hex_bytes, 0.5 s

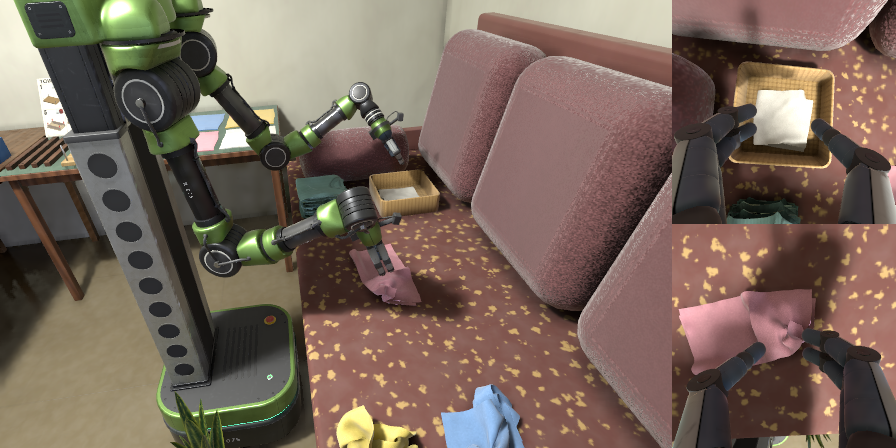R 86 647 803, 33 94 5, 15 0 -99, 40, tips 0 -29 145, 12 28 147, -12 28 146. L 183 572 1288, 49 87 7, 15 0 -99, 60, tips 0 39 145, 12 -38 146, -12 -38 146. Base. Camera 1454, -3 55 84, 100 5 0

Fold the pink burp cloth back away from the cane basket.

7D579D8087D37FB7AEAB180080080080080F80080081180174FAE17E18046EE7E09C08007BC800800845800800845800800800800
